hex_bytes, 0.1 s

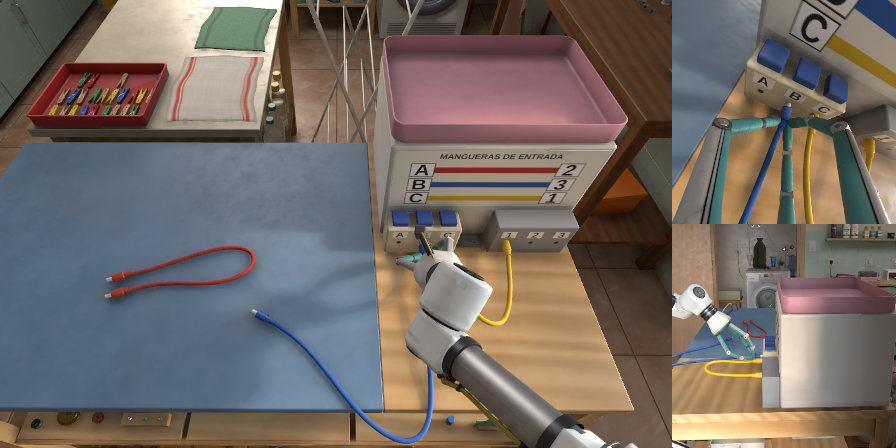R 187 728 473, 7 73 68, 99 1 -10, 6, tips 0 -12 197, 6 8 197, -1 7 195. Camera 771, 0 79 61, 100 0 0

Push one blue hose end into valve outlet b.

8197FF80B800800800B60800800800800800800800800800
